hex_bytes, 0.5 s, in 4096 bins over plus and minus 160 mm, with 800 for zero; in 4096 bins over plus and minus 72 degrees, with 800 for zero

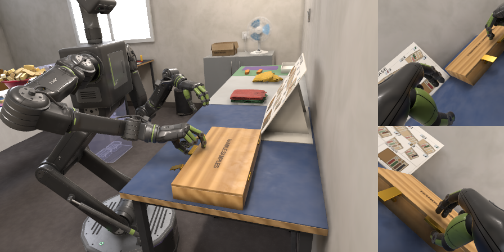R -10 393 770, 61 79 -1, 79 -61 -3, 34, tips 15 23 124, 24 72 125, 6 72 125, -10 40 66, -21 39 60. L 17 342 1068, 36 86 -35, -60 50 62, 60, tips 15 -9 124, 24 -85 125, 6 -84 125, -10 -40 66, -21 -39 60. Base. Camera 446, -3 37 93, 100 9 0

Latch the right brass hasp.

84C73A69E8008008007DC8047738088008758008018798008008008008008008008008008008008008005F8800800800800800800800800800800800800800800800800800800
